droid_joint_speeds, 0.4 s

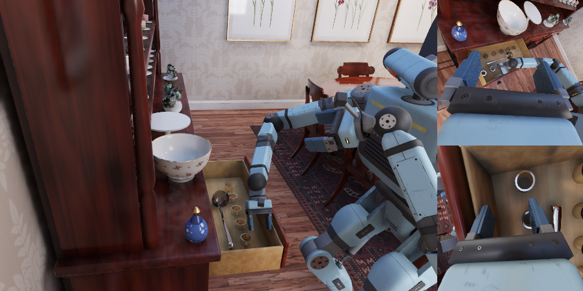R joints 62 29 -92 92 -96 42 -35, 557 -15 104, 2 62 -79, 100 0 3, 60. L joints 63 47 -29 129 -108 71 46, 516 192 610, 64 -66 -39, -56 -75 36, 94. Torso joints 333. Camera 896 871 931, -16 -88 -46, -99 16 4

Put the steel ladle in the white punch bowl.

[0.03, -0.16, 0.12, -0.43, 0.29, 0.13, -0.40, 0.52, 0.00, 0.00, 0.00, 0.00, 0.00, 0.00, 0.00, 0.00, 0.000]
